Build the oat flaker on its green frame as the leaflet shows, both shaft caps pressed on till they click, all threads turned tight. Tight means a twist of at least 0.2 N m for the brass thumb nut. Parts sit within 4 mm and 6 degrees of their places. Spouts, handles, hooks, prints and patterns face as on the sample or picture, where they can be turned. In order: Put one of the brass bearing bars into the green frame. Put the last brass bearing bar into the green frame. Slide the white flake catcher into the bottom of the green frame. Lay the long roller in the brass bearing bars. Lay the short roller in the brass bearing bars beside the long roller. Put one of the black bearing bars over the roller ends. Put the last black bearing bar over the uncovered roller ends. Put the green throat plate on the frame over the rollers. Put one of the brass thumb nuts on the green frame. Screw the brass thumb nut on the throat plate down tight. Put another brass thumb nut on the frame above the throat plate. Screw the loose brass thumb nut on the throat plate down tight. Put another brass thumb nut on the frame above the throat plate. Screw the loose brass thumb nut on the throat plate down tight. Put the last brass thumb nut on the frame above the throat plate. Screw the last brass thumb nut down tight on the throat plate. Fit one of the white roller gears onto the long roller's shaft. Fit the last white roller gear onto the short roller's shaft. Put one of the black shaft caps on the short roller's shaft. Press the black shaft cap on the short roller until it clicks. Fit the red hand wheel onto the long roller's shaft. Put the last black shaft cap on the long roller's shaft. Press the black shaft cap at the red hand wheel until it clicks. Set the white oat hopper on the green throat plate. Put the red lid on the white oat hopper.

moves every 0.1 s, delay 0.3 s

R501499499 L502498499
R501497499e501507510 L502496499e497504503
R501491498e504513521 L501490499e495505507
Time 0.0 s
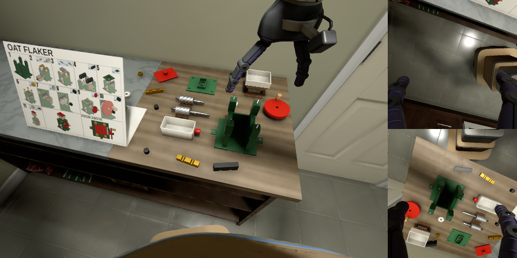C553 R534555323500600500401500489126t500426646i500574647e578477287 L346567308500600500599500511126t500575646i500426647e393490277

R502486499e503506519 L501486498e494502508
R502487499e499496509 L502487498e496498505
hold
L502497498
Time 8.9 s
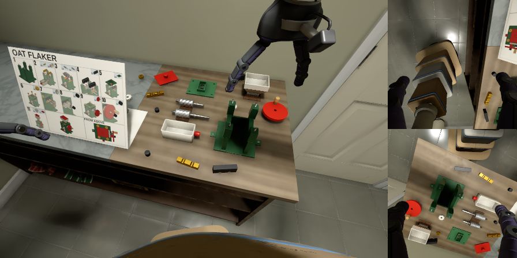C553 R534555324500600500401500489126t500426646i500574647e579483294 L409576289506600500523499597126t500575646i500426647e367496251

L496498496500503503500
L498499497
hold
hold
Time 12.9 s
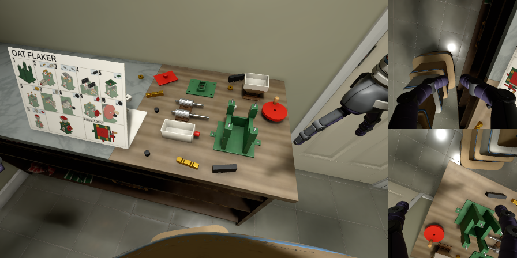C553 R572575305500600500401500486126t500426646i500574647e617495277 L390585288500600500498500600020t500521645i500484645e361504245

B499506455
B499506447
B499507440
B499508433
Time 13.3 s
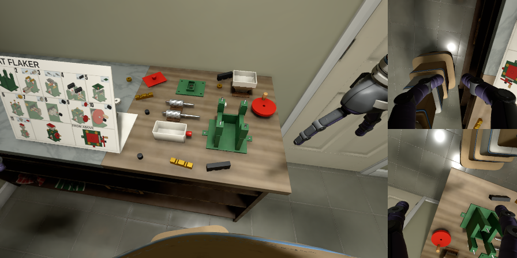C553 R572575305500600500401500486126t500426646i500574647e616495279 L390585288500600500498500600026t500522646i500479647e361504243

B499510426
B498510422
B498510418
B499510417
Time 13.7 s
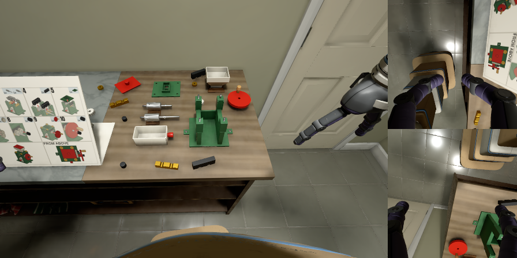C553 R572575305500600500401500486126t500426646i500574647e616495280 L390585288500600500498500600026t500522646i500479647e361504242

B499511416
B499511415
B499511416
B499510420
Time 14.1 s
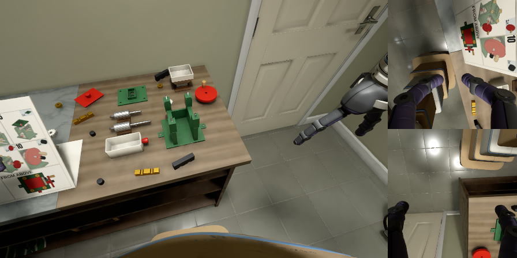C553 R572575305500600500401500486126t500426646i500574647e616495281 L390585288500600500498500600026t500522646i500479647e361504242

B498510421
B498509427
B499509430
B499508436
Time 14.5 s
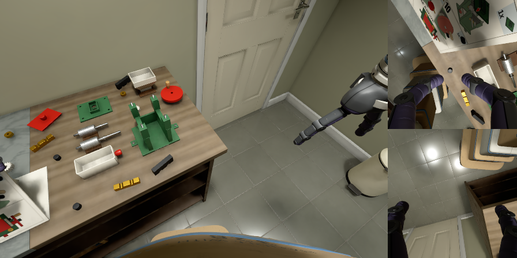C553 R572575305500600500401500486126t500426646i500574647e616495280 L390585288500600499498501600026t500522646i500479647e361504242

B499507445
B499506452
B499505461
B499503470
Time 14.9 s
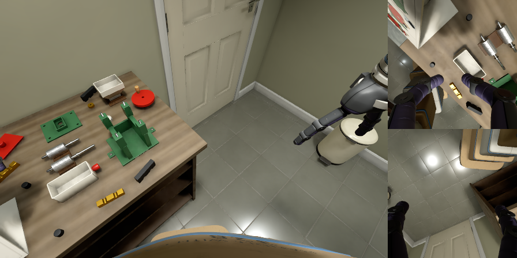C553 R572575305500600500401500486126t500426646i500574647e616495279 L390585288500600499498501600026t500522646i500479647e361504243

B500502479
B500501489
hold
hold
